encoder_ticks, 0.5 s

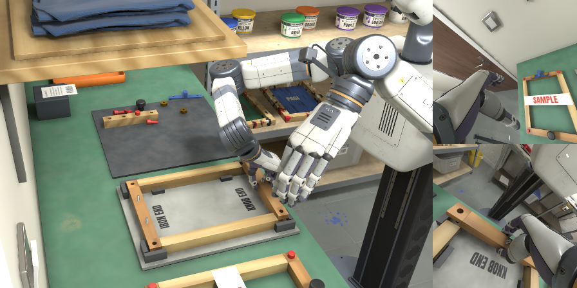R joints 71 36 -80 103 111 -101 -99, 385 -125 50, 0 -2 -100, -98 18 0, 25, tips 15 24 124, 23 63 125, 6 64 126, -10 42 56, -22 41 51. L joints 110 41 -71 84 71 -102 50, 611 254 412, 0 0 -100, -97 -24 0, 96, tips 15 12 123, 21 -106 124, 4 -106 125, -13 -107 122, -28 -104 102. Torso joints 630. Base. Camera 1096 750 924, -44 -70 -56, -86 50 5
2852,2456,1139,3224,3307,899,919,25,15,24,124,23,63,125,6,64,126,-10,42,56,-22,41,51,3301,2518,1241,3007,2853,889,2620,96,15,12,123,21,-106,124,4,-106,125,-13,-107,122,-28,-104,102,630,0,0,2048

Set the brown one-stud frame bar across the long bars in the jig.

2850,2437,1131,3212,3301,896,933,10,16,45,118,22,53,122,6,53,122,-11,42,56,-21,41,50,3301,2519,1241,3007,2853,889,2619,96,15,12,123,21,-106,124,4,-106,125,-13,-107,122,-28,-104,102,630,0,0,2048
